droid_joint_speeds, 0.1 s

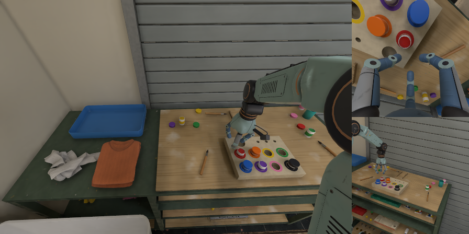R joints 10 13 103 3 54 -101, 440 -73 111, -1 1 -100, 1 100 1, 45, tips 0 -30 146, 26 15 147, -27 16 146. Torso joints 167. Base. Camera 63 206 622, 73 -3 -69, -5 -100 0

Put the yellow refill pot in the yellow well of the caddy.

[-0.38, 0.36, -0.59, -0.08, 0.27, 0.42, 0.68, 0.000, 0.000, 0.000, 0.000, 0.000, 0.000, 0.000, 0.000, 0.000, 0.000, 0.000, 0.000, 0.00]
